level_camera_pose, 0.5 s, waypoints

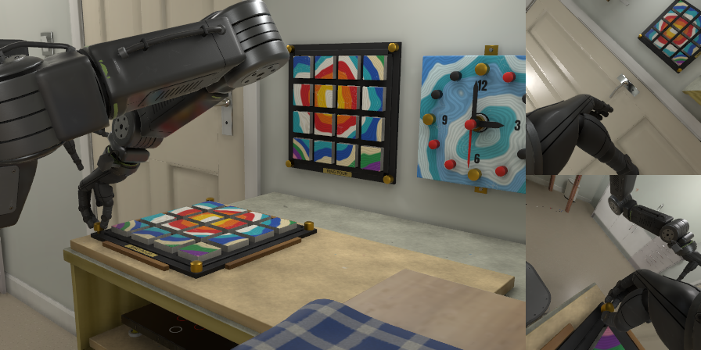R -304 296 986, 0 100 0, -88 0 47, 11, tips 13 26 104, 20 50 105, 5 51 105, -9 36 47, -18 35 43. L -404 215 1305, 48 71 52, -48 71 -52, 81, tips 13 10 103, 18 -89 104, 3 -90 105, -11 -90 102, -24 -88 86. Base. Camera 344, 0 21 98, 100 1 0
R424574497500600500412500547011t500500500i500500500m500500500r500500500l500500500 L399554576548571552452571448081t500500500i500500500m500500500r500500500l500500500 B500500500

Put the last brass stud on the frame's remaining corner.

R424575497500600500412500547015t500499500i499502501m500502500
